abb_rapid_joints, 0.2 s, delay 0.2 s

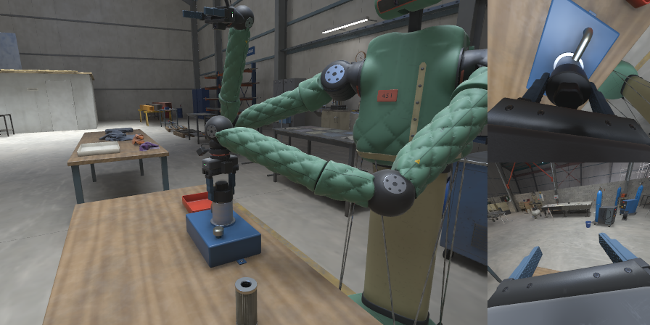R joints 23 64 33 137 -128 81 24, 554 -558 749, 99 -12 -7, -11 -99 13, 110. L joints 53 -17 -67 78 -135 110 158, 613 -415 170, 0 0 -100, -98 19 0, 71. Torso joints 755. Camera 1231 201 476, -75 -63 -23, -64 77 -2
T_ROB_R: MoveAbsJ [23.0,63.9,33.4,136.8,-127.8,81.0,23.6], vmax, fine, tool0;
T_ROB_R: g_MoveTo 110.0;
T_ROB_L: MoveAbsJ [52.9,-16.5,-66.8,78.1,-135.3,109.7,157.7], vmax, fine, tool0;
T_ROB_L: g_MoveTo 71.5;
Set_torso [755.2];

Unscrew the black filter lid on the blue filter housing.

T_ROB_R: MoveAbsJ [22.9,63.8,33.5,136.7,-127.8,81.1,23.5], vmax, fine, tool0;
T_ROB_L: MoveAbsJ [53.0,-16.4,-66.7,77.9,-135.2,109.7,157.5], vmax, fine, tool0;
T_ROB_L: g_MoveTo 86.5;
